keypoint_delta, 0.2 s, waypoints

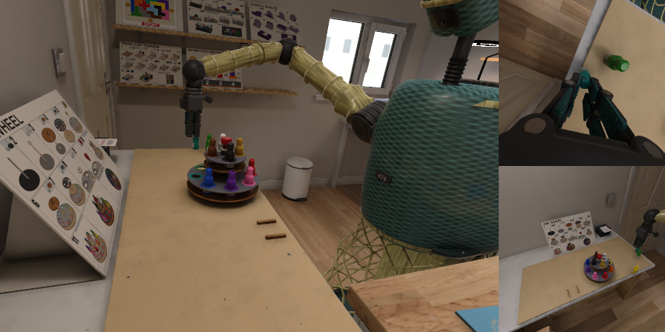R -198 316 1091, 0 100 -1, 42 0 -91, 16. Camera 1282, 4 38 93, 100 -9 0

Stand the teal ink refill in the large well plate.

R503472487501500495496500507
